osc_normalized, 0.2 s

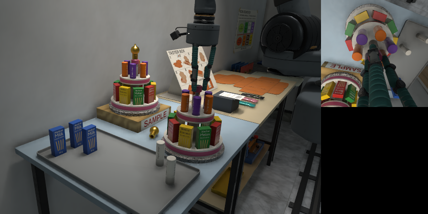R 465 -24 229, 0 0 -100, -86 51 0, 31. Base. Camera 113 723 447, 52 -78 -34, -82 -57 4

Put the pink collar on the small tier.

[0.001, 0.001, -0.031, 0.000, 0.000, 0.000, 0.60, 0.000, 0.000, 0.000]
